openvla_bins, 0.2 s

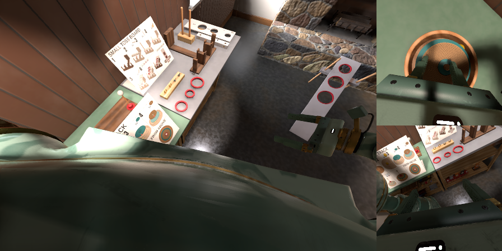R 339 6 437, -63 -25 74, 67 -65 36, 110. L -579 501 453, -54 31 78, 4 -92 39, 54. Base. Camera 737, 0 -40 -92

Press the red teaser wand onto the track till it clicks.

128 128 128 128 128 128 255 125 94 141 131 133 144 126 128 128 128
